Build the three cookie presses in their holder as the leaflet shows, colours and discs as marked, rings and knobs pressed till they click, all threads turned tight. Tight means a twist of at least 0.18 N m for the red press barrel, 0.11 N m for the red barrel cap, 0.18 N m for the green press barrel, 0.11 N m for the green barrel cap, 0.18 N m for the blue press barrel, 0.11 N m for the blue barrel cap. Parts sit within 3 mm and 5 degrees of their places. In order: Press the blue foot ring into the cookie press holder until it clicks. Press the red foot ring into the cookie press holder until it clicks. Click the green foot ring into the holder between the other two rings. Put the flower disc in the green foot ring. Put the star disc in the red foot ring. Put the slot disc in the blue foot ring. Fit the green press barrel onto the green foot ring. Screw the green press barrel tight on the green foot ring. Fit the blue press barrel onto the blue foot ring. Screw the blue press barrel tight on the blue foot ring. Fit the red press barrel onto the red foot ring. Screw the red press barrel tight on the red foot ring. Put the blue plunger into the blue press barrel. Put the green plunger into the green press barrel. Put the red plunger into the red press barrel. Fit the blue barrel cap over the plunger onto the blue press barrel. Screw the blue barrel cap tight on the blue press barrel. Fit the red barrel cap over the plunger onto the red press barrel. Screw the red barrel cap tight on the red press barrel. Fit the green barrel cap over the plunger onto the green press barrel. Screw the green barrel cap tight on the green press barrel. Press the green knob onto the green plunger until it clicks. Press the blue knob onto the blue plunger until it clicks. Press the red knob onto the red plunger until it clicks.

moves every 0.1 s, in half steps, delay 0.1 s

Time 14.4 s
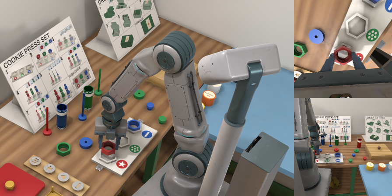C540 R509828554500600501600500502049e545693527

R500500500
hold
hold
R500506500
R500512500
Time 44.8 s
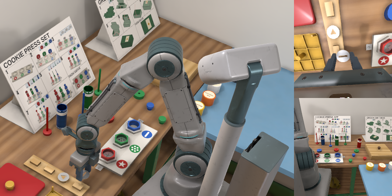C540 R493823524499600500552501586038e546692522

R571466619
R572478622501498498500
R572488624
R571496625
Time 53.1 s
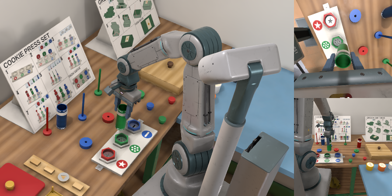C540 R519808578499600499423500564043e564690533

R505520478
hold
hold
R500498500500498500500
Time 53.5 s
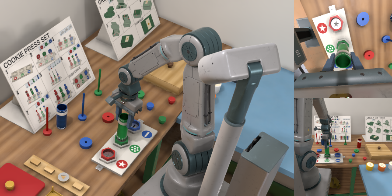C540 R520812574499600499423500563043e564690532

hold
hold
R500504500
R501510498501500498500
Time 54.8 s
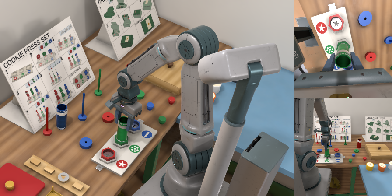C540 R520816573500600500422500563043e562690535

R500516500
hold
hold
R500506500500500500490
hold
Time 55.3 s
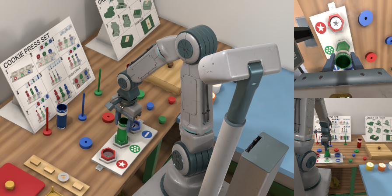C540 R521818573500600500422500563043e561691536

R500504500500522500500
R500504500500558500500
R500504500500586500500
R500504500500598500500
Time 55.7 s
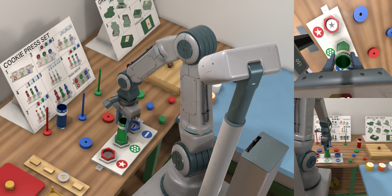C540 R521818573500600500440500580043e561691536

R500504500500600500500
R500504500500600500500
R500504500500600500500
R500504500500600500500
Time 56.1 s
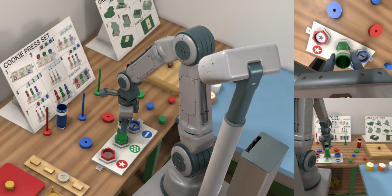C540 R520818574500600500514500599043e559691534

R500504500500600500500
R500504500500600500500
R501504498500600500500
R501504498500598500500
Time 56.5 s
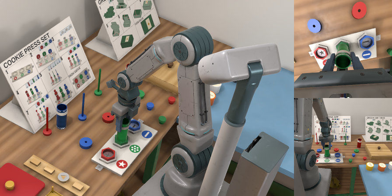C540 R521818574500600500574500567043e558691533

R499504497500598500500
R499504497500600500500
R500504500500600500500
R500504500500600500500
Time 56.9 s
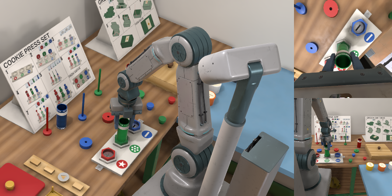C540 R521818574500600500600500504043e557691532

R500504500500600500500
R498504499500600500500
R498504499500600500500
R498504499502600501500
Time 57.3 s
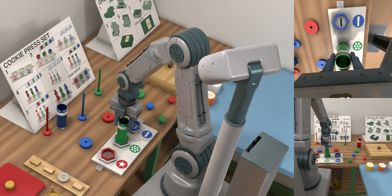C540 R521818574500600500584499446043e556691531

R498504499502600501500
R500504500500598500500
R500504500500598500500
R498504499502590501500
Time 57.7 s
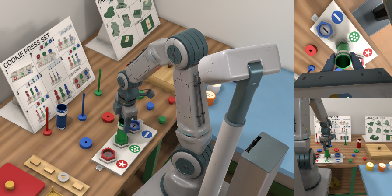C540 R521818574501600499531499405043e554691530

R498504499502576501500
R500504500500552500500
R500504500500526500500
hold
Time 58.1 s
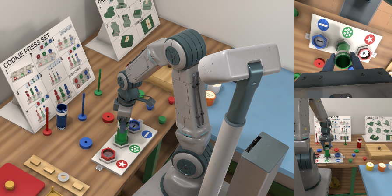C540 R521818573500600499485499401043e553691529

hold
R500504500500500500510
hold
hold
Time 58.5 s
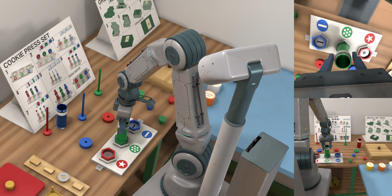C540 R521819574500600499484499401053e553691529

hold
R500500500500498500500
R498498499501486498500
R498494499501468498500
R498494499500440500500
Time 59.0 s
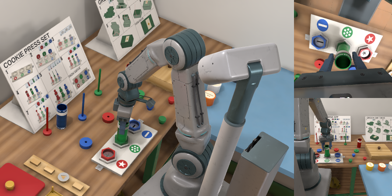C540 R521819573501600500487500401053e552691529

R499498502500416500500
R499500502500404500500
R500500500500402500500
R501500498500402500500
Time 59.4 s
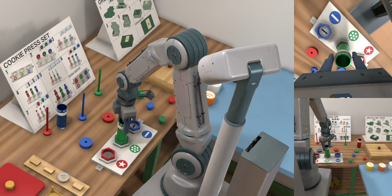C540 R520818573501600500547500412053e555691530

R500500500500400500500
R500500500498400499500
R500500500498402499500
R500500500500402500500
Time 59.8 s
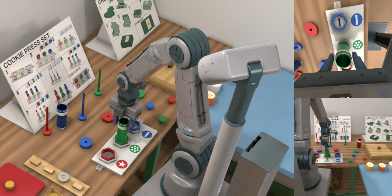C540 R520818573500600500593500463053e556691531

R500500500500402500500
R500500500500402500500
R500500500498402499500
R500500500500400500500
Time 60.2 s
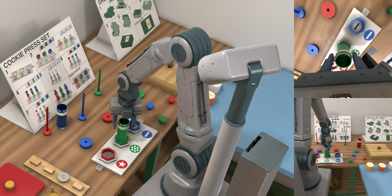C540 R520818573500600500595500531053e557691532

R500500500500400500500
R500500500500402500500
R500500500500402500500
R500500500500402500500
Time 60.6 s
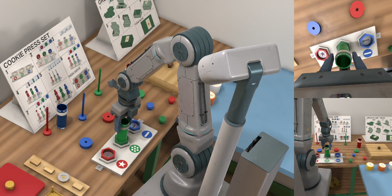C540 R520818573500600500553500585053e559691533

R500500500500402500500
R500500500501402498500
R500500500501400498500
R500500500500400500500
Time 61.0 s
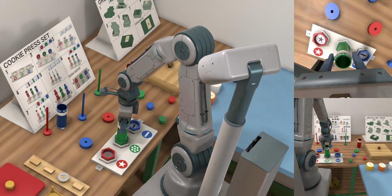C540 R520818573500600500495500600053e559691534

R500500500500402500500
R500500500500402500500
R500500500500402500500
R502500501500402500500
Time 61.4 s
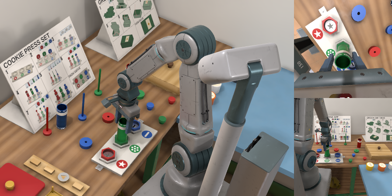C540 R520818573500600499426500567053e561691536

R502500501500402500500
R500500500500400500500
R500500500500418500500
R500500500500456500500
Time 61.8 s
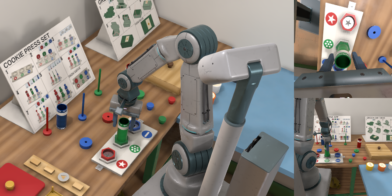C540 R520818573500600500400500504053e562691537

hold
hold
R500500500500500500497
R500502500
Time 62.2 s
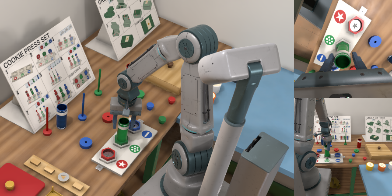C540 R520818573500600500400500492053e562691537

R502504501500500500482
hold
hold
hold
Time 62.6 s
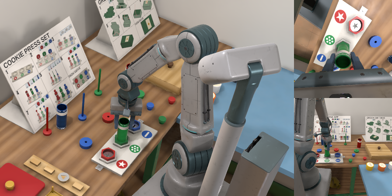C540 R521818573500600500400500492043e562691537

R500504500
R500506500
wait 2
R500504500500504500500
R500504500500536500500
R500506500500574500500
R500506500500598500500
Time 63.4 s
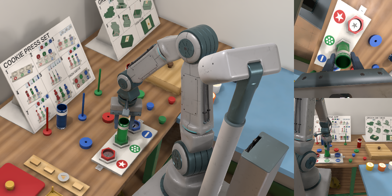C540 R521818573500600500400500508043e562691537

R500504500500602500500
R500504500500604500500
R500506500500604500500
R500506500500604500500
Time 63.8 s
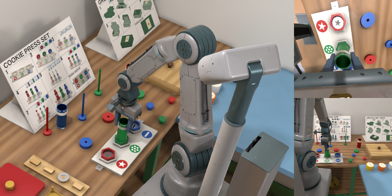C540 R521818573500600500430500571043e560691536

R500504500500602500500
R502504501500602500500
R502506501500604500500
R500504500500604500500
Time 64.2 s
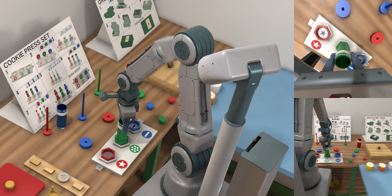C540 R520818573500600499493501600043e559691534

R500504500500604500500
R500506500500602500500
R500506500500602500500
R500504500500604500500
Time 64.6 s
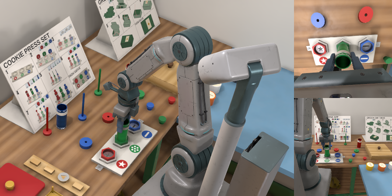C540 R520818574500600500561500580043e557691533

R501504498500604500500
R501506498500604500500
R501506498500602500500
R501506498500602500500
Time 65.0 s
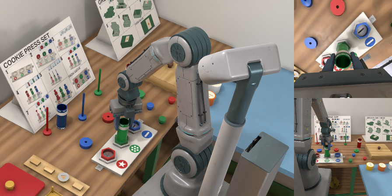C540 R521818574500600500596500528043e556691532

R501506498500604500500
R500504500500604500500
R500504500500602500500
R500506500500602500500
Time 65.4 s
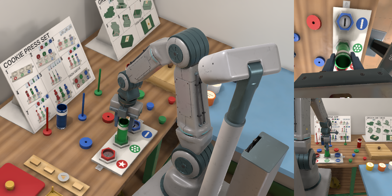C540 R521818574500600500591500458043e555691531

R500506500500604500500
R500504500500604500500
R500504500501604498500
R498506499501604498500
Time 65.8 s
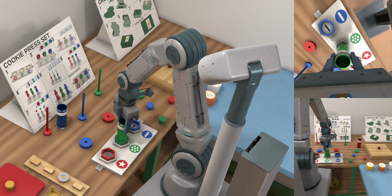C540 R521818574500600499533499406043e553691529

R500506500502588501500
R500506500502552501500
hold
hold
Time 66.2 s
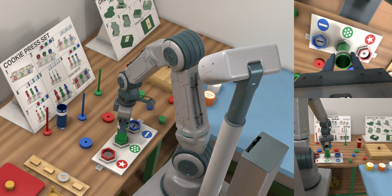C540 R521818573500600500484500401043e551691528

R500504500500500500510
hold
hold
R500498500500488500500
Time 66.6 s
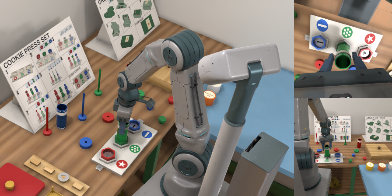C540 R521819573500600500484500401053e551691528

R497492501500472500500
R497492501500446500500
R500496500500420500500
R502500501500406500500
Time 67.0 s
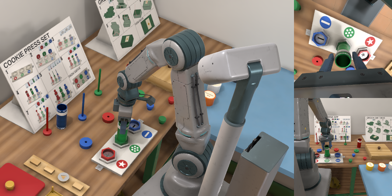C540 R520818574500600500504500400053e552691528

R500500500500402500500
R500500500500402500500
R500500500500402500500
R500500500500402500500
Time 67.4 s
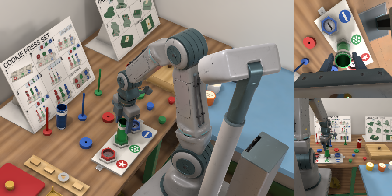C540 R521818574500600500572500430053e554691530

R500500500500402500500
R500500500500402500500
R500500500500400500500
R500500500501400498500
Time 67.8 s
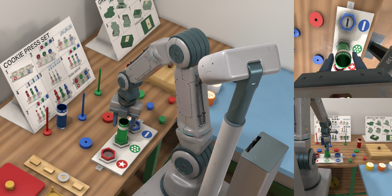C540 R520818574500600500600500493053e556691531

R500500500501402498500
R500500500498402499500
R500500500498402499500
R500500500500402500500
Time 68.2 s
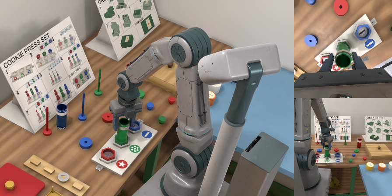C540 R521818574500600500581500559053e557691532

R500500500500402500500
R500500500500400500500
R500502500500400500500
R500500500500402500500
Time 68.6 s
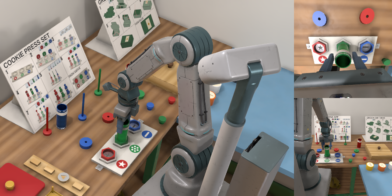C540 R520818574500600500533500595053e558691533

R502500501500402500500
R500500500500402500500
R500500500500402500500
R500500500501402498500
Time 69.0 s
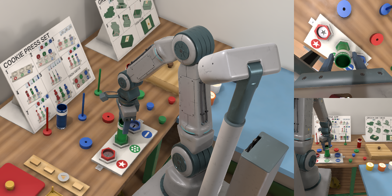C540 R521818574500600500464500593053e559691534

R500500500500400500500
R500500500500400500500
R500500500500402500500
R500500500500402500500
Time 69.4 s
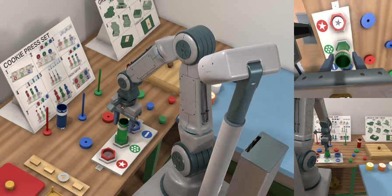C540 R521818574500600500409500540053e561691536

R500500500500414500500
R500500500500448500500
R500500500
R500500500500498500500
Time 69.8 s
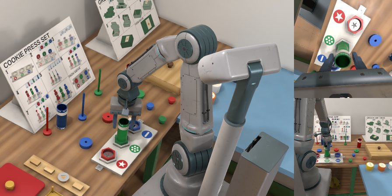C540 R521818574500600500400500494053e562691537

hold
R500500500500500500496
R500502500
R502504501500500500478
hold
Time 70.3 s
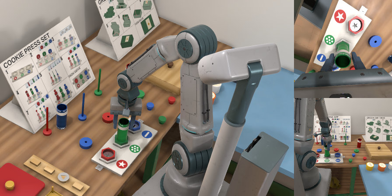C540 R521818574500600500400500492043e562691537

hold
R500504500
hold
R500506500
R500506500500512500500
R500506500500548500500
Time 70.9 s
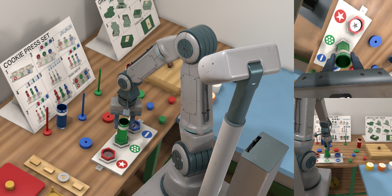C540 R521818574500600500400500493043e561691537

R500504500500582500500
R500504500500600500500
R500506500500602500500
R500506500500604500500
